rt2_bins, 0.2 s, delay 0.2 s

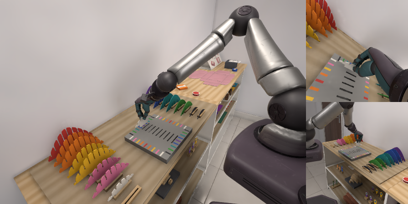R 534 185 119, 7 2 -100, 97 23 7, 0, tips 15 40 124, 24 52 126, 6 53 125, -10 43 56, -22 42 51. Base. Camera 14 503 524, 71 -52 -48, -61 -79 -5

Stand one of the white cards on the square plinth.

0 131 126 121 128 128 128 255 128 128 128 128 128 128 128 128 128 128 128 128 128 128 128 128 128 128
